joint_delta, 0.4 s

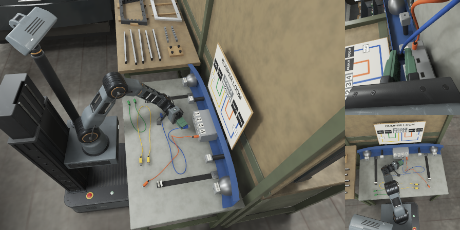R joints -19 32 109 -94 76 49, 570 -18 93, 51 -85 -14, -9 11 -99, 13. Torso joints 278. Base. Camera 401 -647 1092, 10 57 -81, 99 -13 3

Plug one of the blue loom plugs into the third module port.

R505531493464551550488 B500500500
